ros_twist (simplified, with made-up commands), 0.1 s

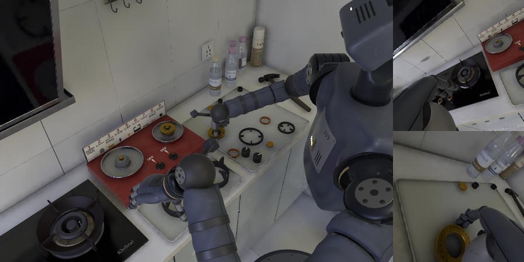R 384 -498 18, 0 -1 -100, -3 -100 1, 86, tips 15 -4 124, 24 97 125, 6 97 125, -10 40 66, -21 39 59. L 494 151 365, 0 0 -100, -91 41 0, 96, tips 15 12 123, 21 -106 124, 4 -106 125, -13 -107 122, -28 -104 102. Base. Camera 357 603 1026, 8 -73 -67, -100 -8 -3

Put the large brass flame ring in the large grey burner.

right_twist: {linear: {x: -0.001, y: 0.004, z: 0.003}, angular: {x: 0.00, y: 0.00, z: 0.00}}
right_gripper: {position: 0.074}
right_thumb: {thumb_x: 0.000, thumb_y: 0.014, thumb_z: 0.000}
right_index: {index_x: 0.000, index_y: -0.013, index_z: 0.000}
right_middle: {middle_x: 0.000, middle_y: -0.015, middle_z: 0.000}
right_ring: {ring_x: 0.000, ring_y: 0.000, ring_z: 0.000}
right_little: {little_x: 0.000, little_y: 0.000, little_z: 0.000}
left_twist: {linear: {x: 0.000, y: 0.000, z: 0.000}, angular: {x: 0.00, y: 0.00, z: 0.00}}
left_gripper: {position: 0.096}
left_thumb: {thumb_x: 0.000, thumb_y: 0.000, thumb_z: 0.000}
left_index: {index_x: 0.000, index_y: 0.000, index_z: 0.000}
left_middle: {middle_x: 0.000, middle_y: 0.000, middle_z: 0.000}
left_ring: {ring_x: 0.000, ring_y: 0.000, ring_z: 0.000}
left_little: {little_x: 0.000, little_y: 0.000, little_z: 0.000}
cmd_vel: {linear: {x: 0.000, y: 0.000}, angular: {z: 0.00}}
